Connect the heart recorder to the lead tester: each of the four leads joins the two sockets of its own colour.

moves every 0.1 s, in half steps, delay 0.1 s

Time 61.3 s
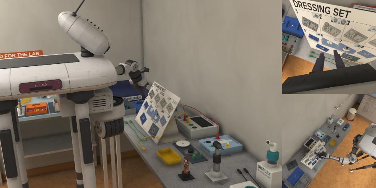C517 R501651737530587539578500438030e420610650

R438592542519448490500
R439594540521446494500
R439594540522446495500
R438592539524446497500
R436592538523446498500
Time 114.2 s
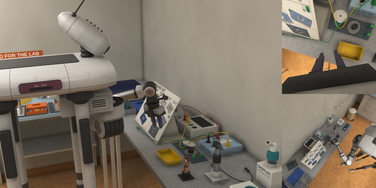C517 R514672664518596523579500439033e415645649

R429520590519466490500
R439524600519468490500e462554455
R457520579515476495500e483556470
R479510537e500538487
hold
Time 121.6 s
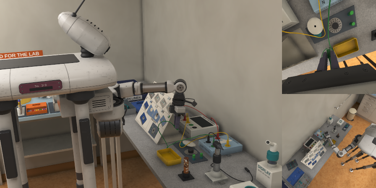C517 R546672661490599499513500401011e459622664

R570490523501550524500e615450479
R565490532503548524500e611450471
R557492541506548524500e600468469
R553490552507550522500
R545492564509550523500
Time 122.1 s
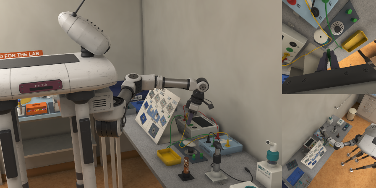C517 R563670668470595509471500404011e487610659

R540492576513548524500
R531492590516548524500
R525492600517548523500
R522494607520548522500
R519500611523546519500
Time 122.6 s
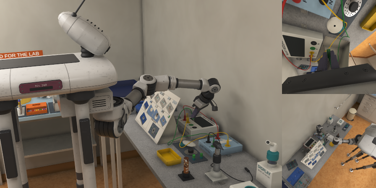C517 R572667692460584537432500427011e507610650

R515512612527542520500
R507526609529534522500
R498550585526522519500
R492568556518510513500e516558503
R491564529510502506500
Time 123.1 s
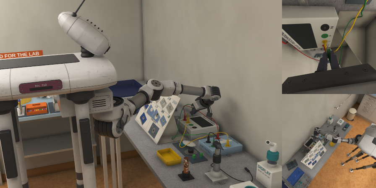C517 R573675714459567562416500445011e514618648

R495546512
R499522502503500500500
hold
hold
hold
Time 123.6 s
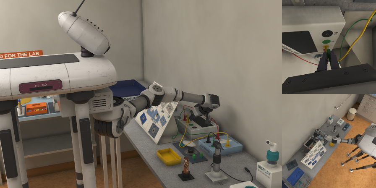C517 R573681715459565563416500445011e514623648

hold
R503508500
R503516500
R503520500
R502516501
R500514500
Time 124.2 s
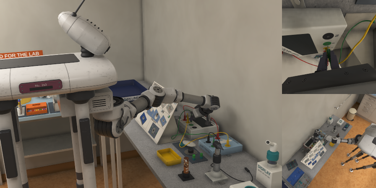C517 R573684715459565563416500445011e515624648

R500514500
R500518500
R500520500498500499500
R500526500
R500530500494500498500
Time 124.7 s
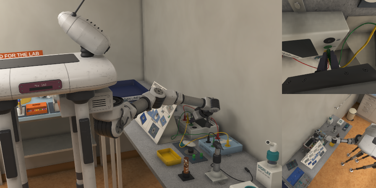C517 R573687716459565563416501445011e516626648

R500532500
R501536498493502496500
hold
hold
R501518498496500499500
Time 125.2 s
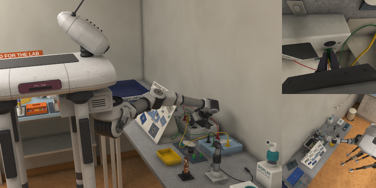C517 R573689716460566563416501445011e515628648

R500510500497500500500
R500502500499500502500
R500496500
hold
hold
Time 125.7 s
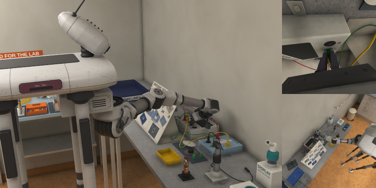C517 R573689716459566563416501445011e515627648

R500496500502500501511
hold
hold
hold
hold
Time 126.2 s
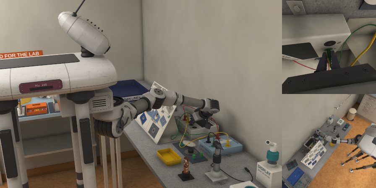C517 R573688716459566563416500445021e515627648

hold
R501500498
R504492493
R509480484
R517462467497494497500
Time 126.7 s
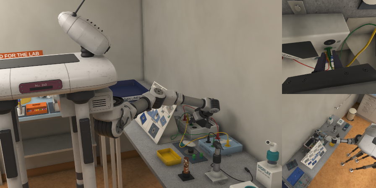C517 R574687715459566563416500445022e516626648

R523448451492484494500
R523446436485470487500
R518454429479456482508
R518458426475450476500
R519460425478448473500
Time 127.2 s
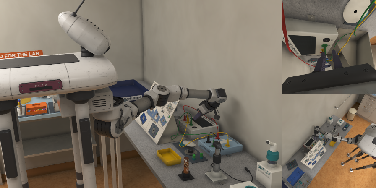C517 R579674699454579541434501425022e522621642

R522464422482448474500
R525468419485446474500
R528476414489444475500
R531480411492444475500
R535484406495444478500e488474505
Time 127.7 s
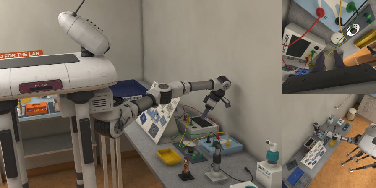C517 R586667678462592511475501403030e524618640

R536486405497442479500e482466506
R539490402500442479500e481470510
R540496400501442480500e478484513
R542498402504442480500e481488513
R543502403504440480500e484486510
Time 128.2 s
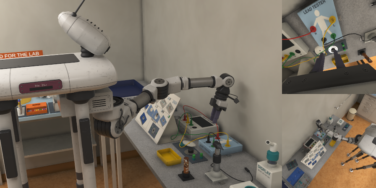C517 R596664654477597495525501403030e520612642

R545506404506440481500e490490505
R545510407507440485500
R548516407509440487500
R548522410510440488500
R548530412510440488500e527510481
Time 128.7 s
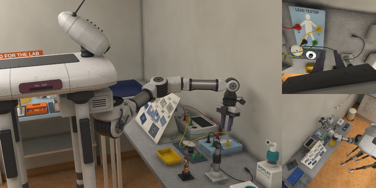C517 R607667630493600494569500428030e521610641

R551534415511440491500
R553540416509440492500
R553542416511440493500
R548554422512442495500
R543564431511448496500
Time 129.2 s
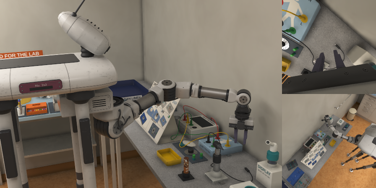C517 R619676611500600501594500467030e529612633

R531578451510462498500
R520580470507474498500
R509564484504486498500
R504540493501492498500
R503518497
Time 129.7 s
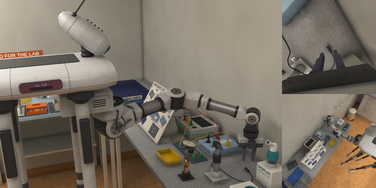C517 R625693601501600507600500492030e539620623

hold
R500502500
hold
R500500500
hold
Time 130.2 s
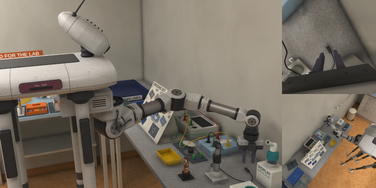C517 R625695601501600507600500493030e539621623

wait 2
R500510500500498500500
R499524502
R499542502
R499550502500498500500
R499546502
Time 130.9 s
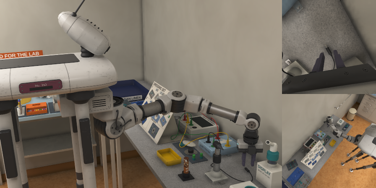C517 R625702602501600507600500494030e540625623

R499532502
R500516500
hold
hold
R500500500500500500470
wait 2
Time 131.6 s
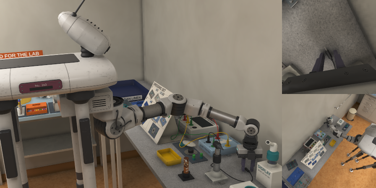C517 R625706602501600507600500495030e540627622

hold
hold
hold
hold
hold
R500490503
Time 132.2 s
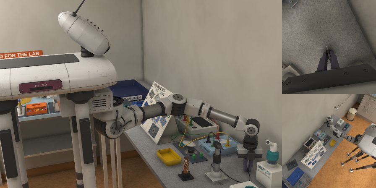C517 R625706602501600507600500495011e540627622

R500482506
R499472526
R497472550
R495480577
R495492593
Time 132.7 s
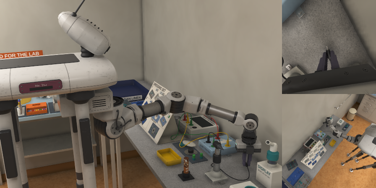C517 R624701608501600507600500495011e538625624

R494500600
R495502598
R494512584
R496522567
R496528539
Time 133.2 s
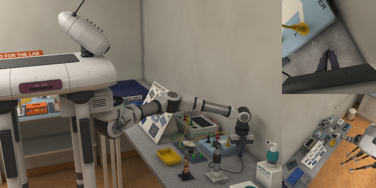C517 R623702631501600507600500495011e534627631

R500526516500500500512
hold
hold
R500500500
hold
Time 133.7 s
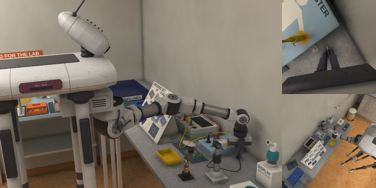C517 R623706635501600507600500495023e534630631

hold
hold
R500498500503500500500
R500496500508500499500
R500496500517500499500
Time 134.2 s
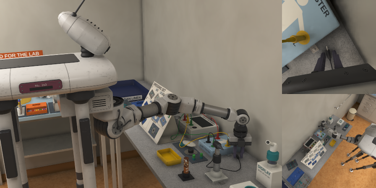C517 R623706635501600508600500495023e534630631

R501494498525500498500
R501494498533500499500
R501492498537500497500
R500492497538500498500
R500490497538500498500
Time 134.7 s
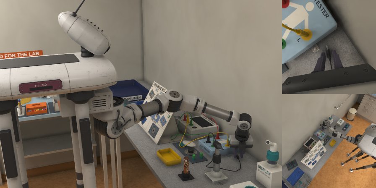C517 R623704634502593536600499495023e536623627

R500490494538500498500
R500490494538500498500
R500492494535500499500
R500494494530500499500
R500496494521500500500
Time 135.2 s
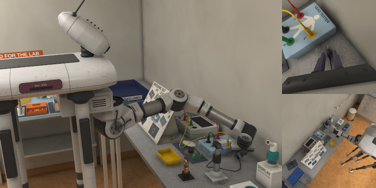C517 R623702633503578562600500495023e541621619

R500496497514500499500
hold
hold
hold
R500508503
R499514507
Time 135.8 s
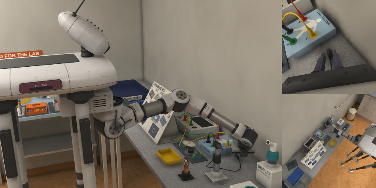C517 R623702633504574567600499495023e542621617

R500518513
R500516513e498520509
R499512507
hold
hold
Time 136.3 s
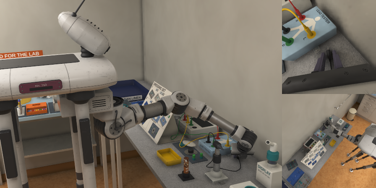C517 R623705635503574567600500495023e542624619

R500498500500502500477
hold
hold
hold
hold
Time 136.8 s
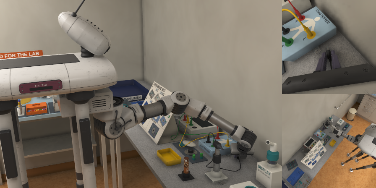C517 R623705635504574567600499494012e542624619

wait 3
R500488500
R500472500
R499442502
R499418504496504502500
R497402510485518503500
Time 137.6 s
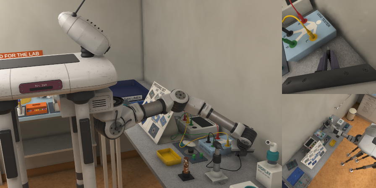C517 R622700635504574567600499494011e541620620

R491400516475534505500
R485408524468546507500
R484420528468550510500
R484440531470554511500
R483456533473556514500
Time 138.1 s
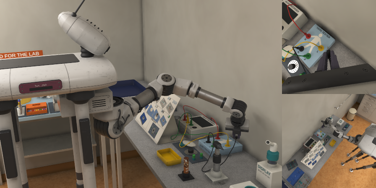C517 R620675640518587545592500462011e522602637

R479468537477556515500
R478476539480558514500
R478482542483558517500
R477484543484558518500
R474486543486558520500
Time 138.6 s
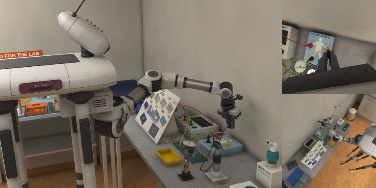C517 R614668649522596518563500422011e511605646

R471488544488560521500
R471490544491560523500
R471492544493560523500
R468494544495558525500
R467496545498558527500
